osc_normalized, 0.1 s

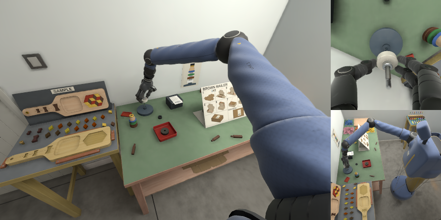R 1001 -119 132, 23 21 -95, -58 82 4, 49, tips 0 -35 176, 15 38 178, -15 36 178. Base. Head -17 39. Camera 140 -30 700, 74 -23 -63, -30 -95 0

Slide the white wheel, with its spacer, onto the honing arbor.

[0.001, 0.000, -0.077, 0.000, 0.000, 0.000, 0.55, 0.000, 0.000, 0.000, 0.000, 0.000, 0.000, 0.000, 0.000, 0.000, 0.000, 0.000, 0.000, 0.000, 0.000]
